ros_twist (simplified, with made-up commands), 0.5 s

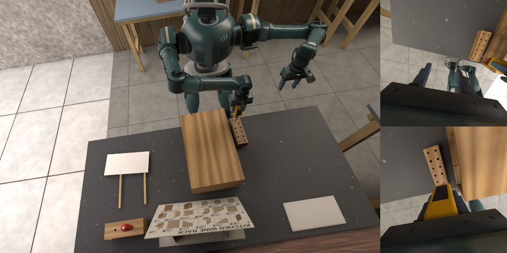R 397 95 204, 1 -1 -100, 0 -100 1, 42. L 377 332 314, 1 -2 -100, 1 -100 2, 58. Base. Camera 955 -166 1105, -49 -1 -87, 13 99 -8

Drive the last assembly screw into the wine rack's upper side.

right_twist: {linear: {x: 0.003, y: -0.006, z: 0.001}, angular: {x: 0.00, y: 0.00, z: 0.00}}
right_gripper: {position: 0.032}
left_twist: {linear: {x: 0.000, y: 0.000, z: 0.000}, angular: {x: 0.00, y: 0.00, z: 0.00}}
left_gripper: {position: 0.058}
cmd_vel: {linear: {x: 0.000, y: 0.000}, angular: {z: 0.000}}
